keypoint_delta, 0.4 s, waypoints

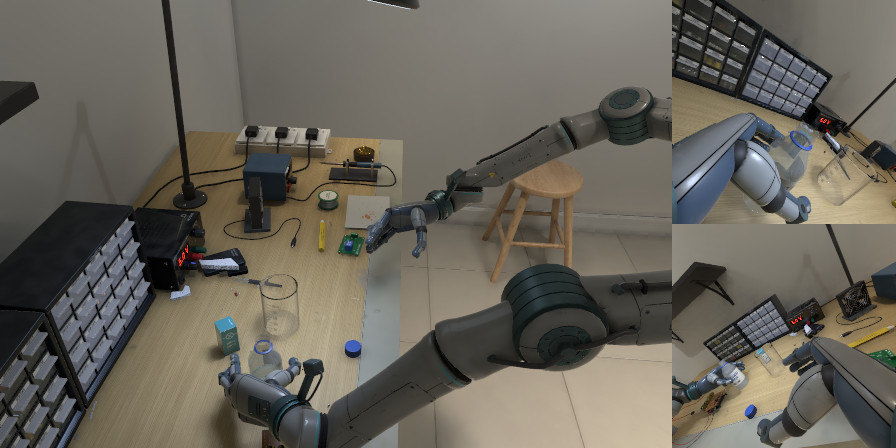R 110 646 863, -32 32 -89, -94 1 34, 80, tips 15 0 122, 21 95 122, 3 95 123, -12 96 120, -28 94 102. L -123 694 609, 4 38 92, 100 -1 -4, 82, tips 15 1 122, 21 -95 121, 4 -96 123, -13 -96 120, -27 -94 102. Camera 760, 0 57 82, 100 0 0

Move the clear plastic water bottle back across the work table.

R501499499502503500494501504t500500500i500500500r500500500l500500500 L499493469505500500496500500t500500500i500500500m500500500r500499500l500499500
